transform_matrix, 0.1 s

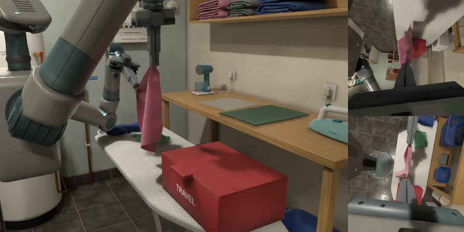R 451 -63 1282, 6 17 -98, 100 0 7, 2. L 451 122 1182, 4 -89 -46, 96 16 -23, 2. Base. Camera 37 -1008 1369, 44 86 -25, 89 -46 -2
right matrix: -0.014 0.998 0.065 0.451 0.986 0.003 0.170 -0.063 0.169 0.066 -0.983 1.282; gripper: 0.002
left matrix: -0.274 0.961 0.036 0.451 0.432 0.157 -0.888 0.122 -0.859 -0.228 -0.458 1.182; gripper: 0.002
base: 0.000 0.000 0.000

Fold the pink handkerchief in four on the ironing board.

right matrix: -0.013 0.998 0.062 0.466 0.992 0.006 0.126 -0.042 0.125 0.063 -0.990 1.305; gripper: 0.003
left matrix: -0.418 0.908 0.028 0.466 0.385 0.205 -0.900 0.103 -0.823 -0.365 -0.435 1.159; gripper: 0.000
